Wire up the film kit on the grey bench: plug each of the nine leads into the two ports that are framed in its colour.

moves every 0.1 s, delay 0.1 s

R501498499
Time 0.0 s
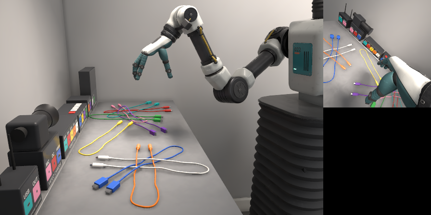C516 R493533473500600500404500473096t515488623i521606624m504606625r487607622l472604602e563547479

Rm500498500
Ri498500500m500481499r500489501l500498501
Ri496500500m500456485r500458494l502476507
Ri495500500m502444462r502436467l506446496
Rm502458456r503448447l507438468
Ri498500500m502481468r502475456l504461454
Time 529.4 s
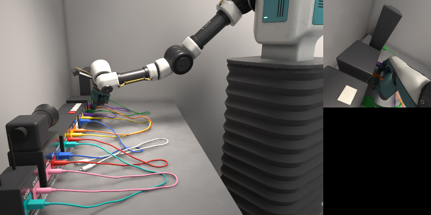C516 R424579526478598499493499600000t517537605i519556608m507545562r490544555l478542551e516522510

R492496498
R491496498
hold
hold
hold
R492496497
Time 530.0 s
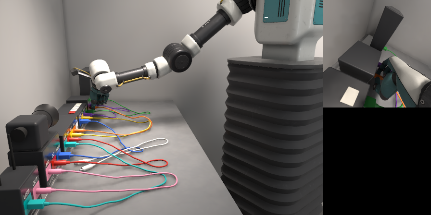C516 R423579526478598499493499600000t516537605i519557608m507545562r490544555l478542551e515520509

R491496496
R491496496
R492495496
hold
R492494496
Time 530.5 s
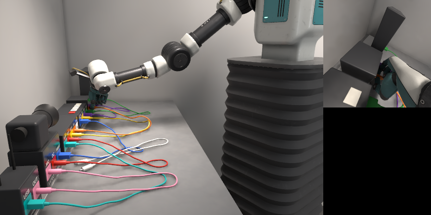C516 R422579526478598499493499600000t516537605i518557608m507545562r490544555l478542551e513519508

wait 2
R497496498t504516490i504482489
R501497500500500500500t501500500i500499500
R501498500t500498500i500502500
R501498499t500496500i500504500
R502496499t500495501i499505499m500499503r500499502l500499501
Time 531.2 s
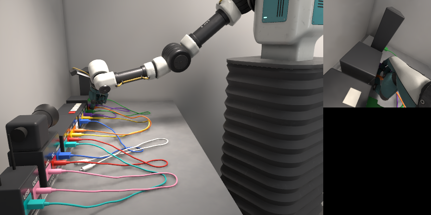C516 R422579526478598500494499600001t515535605i518558608m507545562r490544555l478542551e514520509

R503493499t501498500i500502499m500499505
R506487499500499500500t501495500i499507499m500499506r500497504l501498505
R509480496500497500500t501496500i499505500m500500506r500497504l501499504
R513475485500492500500i499503500m499500506r500497504
R516475471500485500500t501499501m499500505r500500506l500500502
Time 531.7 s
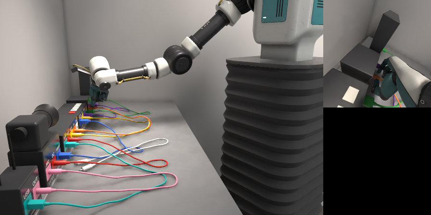C516 R424573525478598499490499599011t516529606i517566607m507544569r490540560l478540555e519525513

R518481456500477501500r500501504
R518488445499472501500m500500502r500501503l500500502
R519495439499469500500r500500502
R518499439499468500500l500500502
R517506443499470501500
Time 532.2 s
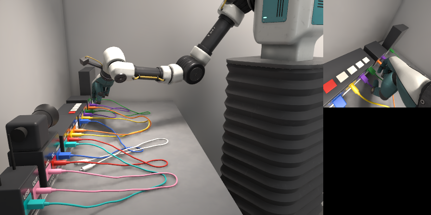C516 R434567497481597488446499584012t517528606i517566608m506544574r490540565l478540557e533535509

R515512450499474501500l501500501
R511515465499481500500l501500501
R507513478499489500500
R504507490499495500500l500499501
R502501497
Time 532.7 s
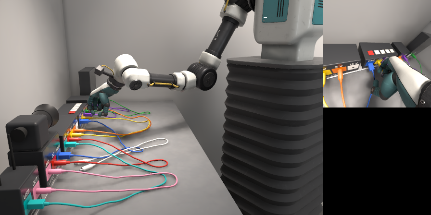C516 R439574477486597481419500559012t517528607i517566608m506544574r490540566l479540559e540538504

hold
hold
B499502500
B495507500
B489514500
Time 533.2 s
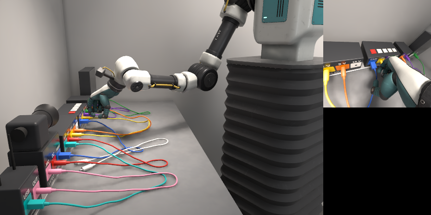C516 R440574477486597480419501559012t517528607i517566608m506544574r490540566l478539560e541539503

R504496499500500501500 B483522500
B479529499
B474535499
B471539500
B468542500
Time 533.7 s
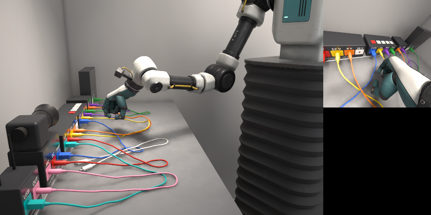C516 R461574470486597480419500559012t517528607i517566608m506544574r490540566l478539560e562539497

R500499501 B467544499
B467544499
B467544499
B468543500
B471539500
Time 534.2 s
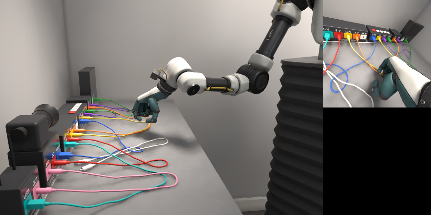C516 R490574462485597480419500559012t517528607i517566608m506544574r490540566l478539560e590539489

B474535499
B477530499
B482524500
B488516500
B493509500
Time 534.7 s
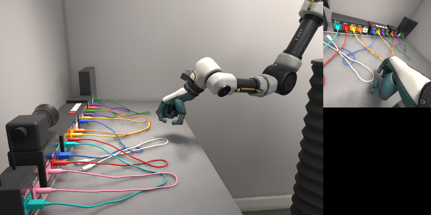C516 R508573457485597480419500559012t517528607i517566608m506544574r490540566l478539560e608539484

hold
hold
hold
hold
hold
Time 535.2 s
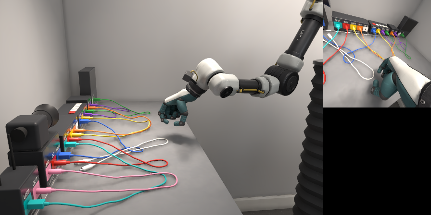C516 R508574457486597480419500559012t517528607i517566608m506544574r490540566l478539560e609539483

hold
hold
hold
hold
hold
R502503498
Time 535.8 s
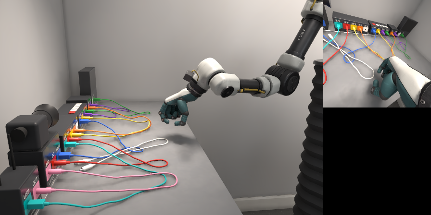C516 R508574457486597480419500559012t517528607i517566608m506544574r490540566l478539560e609539483

R503508497
R504510496500499500500
R503509497
R502505498
hold
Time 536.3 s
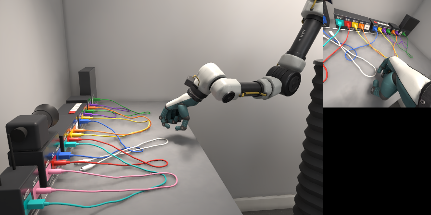C516 R509579455486597480419500558012t517528607i517566608m506544574r490540566l478539560e610539482

hold
R498501496500501500500t500502500i500499500
R493506491t501507497i501494497m500500499r500500499l501500499
R489511487500502500500t500502500i500497500m500500501r499500500l501500500
R487514486t501509496i502491496m500500499r500500499l500500499
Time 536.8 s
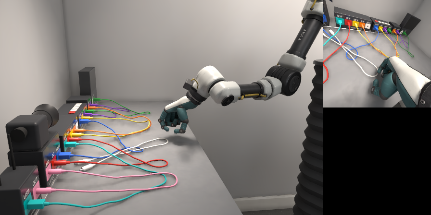C516 R507581453486597480420500559006t518532605i518563606m506543573r490540566l479539559e608537478

R491515490500502501500t500498501i500501501m500500501r500500501l500500501
R496514495t500507497i501493497m500500499r500500499l500501499
R500510498t500495502i499504502m500500501r500500501l500500501
R501504500500500500500t500501502i500498502
Rt500500503i500498503
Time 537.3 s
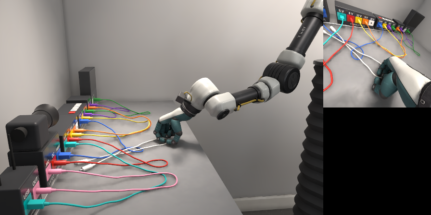C516 R503589449485597481421500561002t518535605i518560606m506543574r490540566l478539559e605535474

hold
R501499500t499503500i500495500
Rt500504500i501495500
Ri501495500
Ri501495499
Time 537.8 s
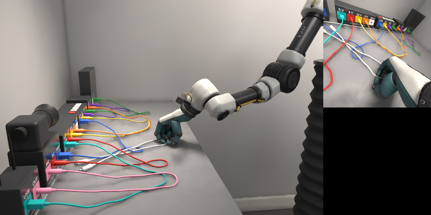C516 R503589449485597481421500561000t518538606i519554608m506543574r490540567l478539560e605535474

Rt500503500i501495499
Rt499504499i500495498
Rt500506497i501494496r500500499l501500499
Rt502519487i503482486m500500497r500500497l501500498
Rt505529475i507474474l501500497
Rt505531471i507472470m500500497r500500497
R501497500m500500497r500500497l501500497
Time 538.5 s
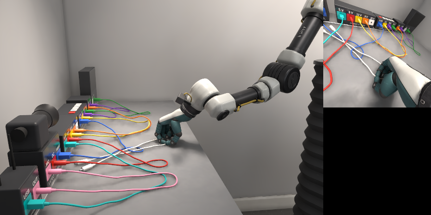C516 R503589449485597481421500561000t518540606i519552608m506543571r490540564l479539557e605535474

R501494500t506530472i508472471m500500497r500500497
R501489500t505528474i507472473m500500497r500500497l501501498
R501485500t504525479i506474478m500500497r500500497l500500498
R501481499t504522482i506476481m500500497l500500498
R501479499t503519486i505479485m500500497r500501497l500500498
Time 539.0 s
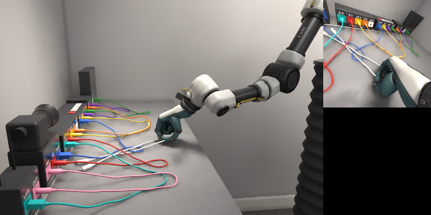C516 R503584449485597481421500561000t518541606i519553608m506544567r490540560l479539554e605535475

R501481500t502516489i504483488m500500497l500501498
R501485500i504483488m500500497r500501497l500501498
R501491500i504483487m500501498
R501495499r500501499l500501499
Rm500501499r499502499
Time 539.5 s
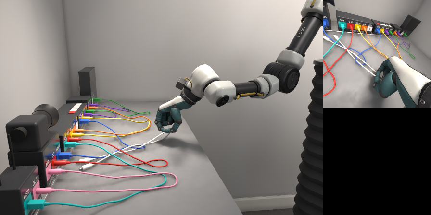C516 R503578449485597481421500561000t518540607i519552609m506544563r490541556l478541551e605535475

Rl500501500
R502498500l500501500
R506495502r500501500
R512492505501500500500
R520487510502500499500
R527483514502500498500
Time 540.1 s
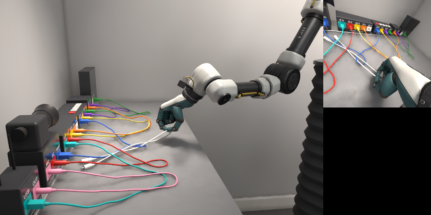C516 R506576451485597482421500561000t518540607i519552609m506545562r490543556l478542551e608537477

R530480516502500498500t502519487i504481486
R532479516503500498500t503522484i505479483
R532480516503500498500t504525481i506477480
R531482516502500498500t505527477i507475476
R530484517t505529474i507473473
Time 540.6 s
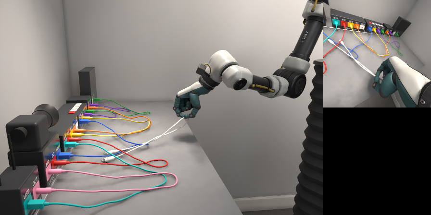C516 R522567460489598486421500561000t518540607i519552609m506545562r490543556l478542551e619543486

R530486518502500499500t506531471i508471470
R530487518
R529487518501500499500
R527488517501500499500i508470469
R526489516501500499500
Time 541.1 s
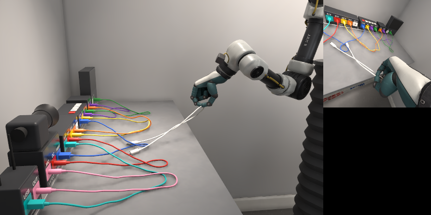C516 R538560470490599488421499561000t518542607i519553609m506545562r490543556l478542551e629545495

R520491511501500499500t506528474i508471472
R513494507501500499500t505525478i507473476r500501499l500500499
R506497503t504522482i506476481m500501499
R502498500t503518486i505479485r500501498l500501499
Rt502516488i504482487r500500499
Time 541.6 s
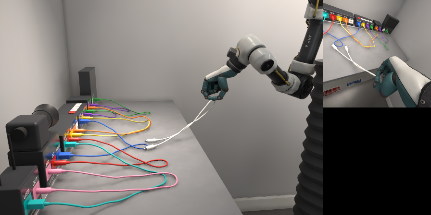C516 R546557475491599489421500561000t518541607i519553609m506545562r490544555l478542550e632546499

Ri504482487
Rm500500501r500500501l501499501
hold
R500499499
hold
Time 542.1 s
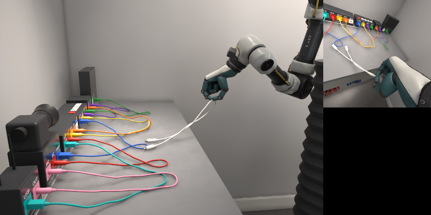C516 R545557475491599489421500561000t518540607i519552609m506546562r490544556l478542551e632546499

R500499499
hold
R501499499
hold
R499500502
R496502507501498499500
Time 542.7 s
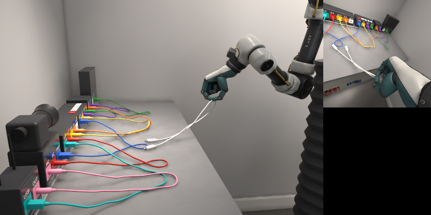C516 R545557475491599489421500561000t518540607i519552609m506546562r490544556l478542551e632546500

R492505515503496498500
R487509523504494497500
R483513530505493497500
R481514533505492497500t503519486i505481485
R480514532505492497500t503522483i505478482
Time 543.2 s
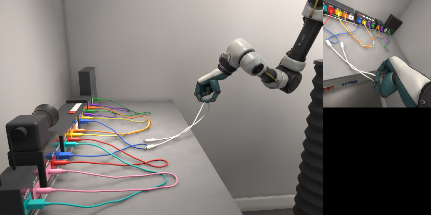C516 R539563486496600495416500554000t518540607i519552609m506546562r490544556l478542551e624539521

R479515528504492497500t504524480i506476479
R478516524504492498500t505527477i507474475
R478517520503492499500t506529474i508472472
R476518518502493500500t506531470i508470468
R476518517501493500500
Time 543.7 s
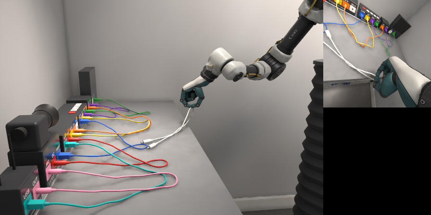C516 R527572501501600502408501540000t518541607i519553609m506546562r490544556l478542551e617530534

R477518515501492500500
R480518513500492501500m500499500
R483516510500492501500t506529471
R487515507499492501500
R491514504498494501500
